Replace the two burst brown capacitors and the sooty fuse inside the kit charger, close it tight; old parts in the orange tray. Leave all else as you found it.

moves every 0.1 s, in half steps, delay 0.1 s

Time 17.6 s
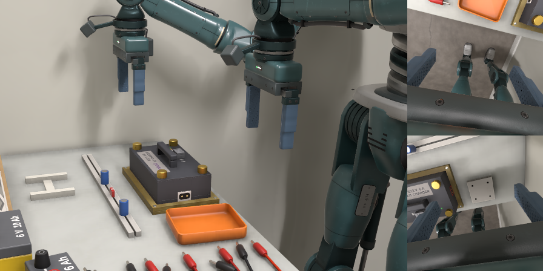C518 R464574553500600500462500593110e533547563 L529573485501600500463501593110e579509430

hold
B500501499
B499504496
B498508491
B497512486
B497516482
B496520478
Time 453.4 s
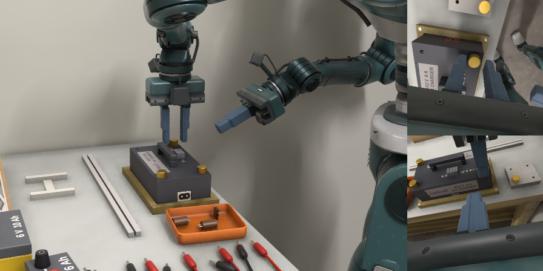C518 R510587543418547466461500592000e612563611 L487594539501600500595499531026e490513469

L500500500500454500500
L498500499498414499500
L498500499498396499500
L499500502500392500500
L500500500500390500500
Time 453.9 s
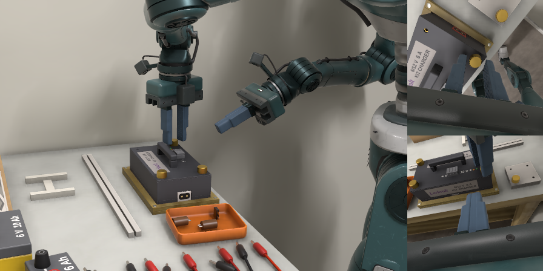C518 R510587543418547466461500592000e612563611 L487594539501600500560500580026e490515469

L500500500500390500500
L500500500501392498500
L500500500500392497500
L500500500498390499500e503508500
L502500501498392499500
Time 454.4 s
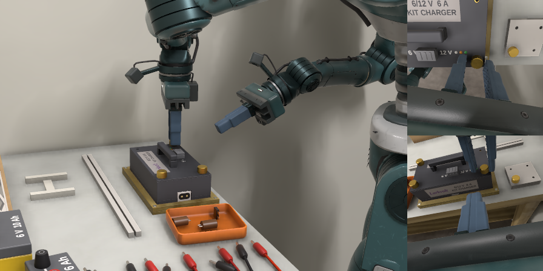C518 R510587543418547466461500592000e612563611 L487594539501600500466500594026e492519467

L502500501500392500500
L500500500500392500500
L498500499500390500500
L500500500498390499500
L499500502500392500500
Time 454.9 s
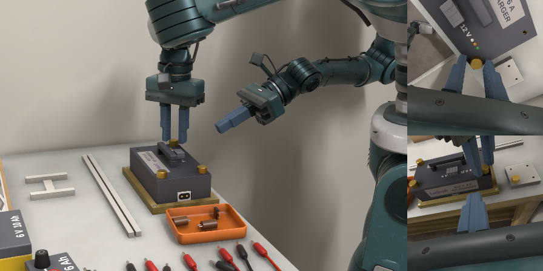C518 R510587543418547466461500592000e612563611 L487594539500600500403501523026e493522467

L500500500500392500500
L500500500501392498500
L500500500501390498500
L500500500498390499500
L500500500498390499500
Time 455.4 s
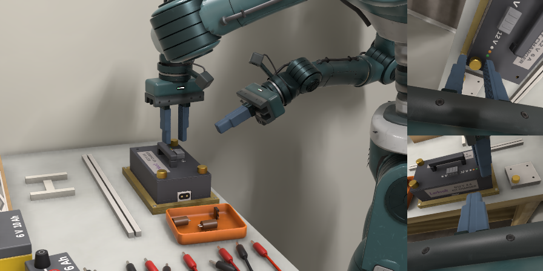C518 R510587543418547466461500592000e612563611 L487594539501600500428501431026e495528466

L500500500500392500500
L500500500500392500500
L500500500498392499500
L499500502498400499500
L500500500500436500500
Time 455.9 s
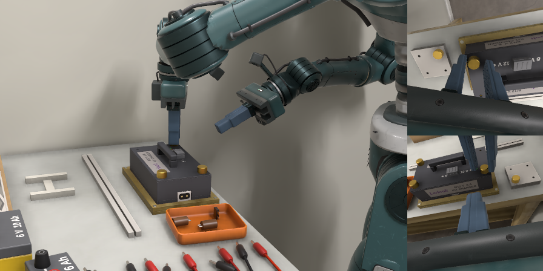C518 R510587543418547466461500592000e612563611 L487594539501600500517500401026e498533466

L500500500
L501500498500496500500
L500500500500500500484
hold
hold
